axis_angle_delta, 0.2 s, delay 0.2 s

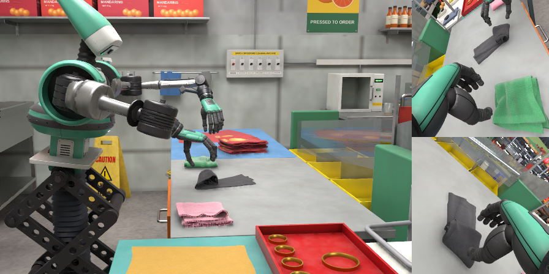R 444 -4 894, 27 1 -96, 96 7 27, 58, tips 15 10 124, 21 83 126, 4 83 125, -13 84 121, -27 86 109. L 492 314 955, -1 0 -100, -34 94 0, 47, tips 15 -16 124, 21 -78 125, 4 -78 126, -13 -78 122, -28 -80 109. Base. Camera 349 -1511 1240, 7 98 -17, 100 -7 0

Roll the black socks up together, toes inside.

right position: 0.5 -0.1 -4.9; rotation: 0.01 -0.08 -1.00 6.4; gripper: 5.9; thumb: 0.0 0.0 0.0; little: 0.0 0.0 0.0
left position: 0.0 0.0 0.0; gripper: 4.8; thumb: 0.0 0.0 0.0; index: 0.0 0.0 0.0; middle: 0.0 0.0 0.0; ring: 0.0 0.0 0.0; little: 0.0 0.0 0.0
base: 0.0 0.0 0.0
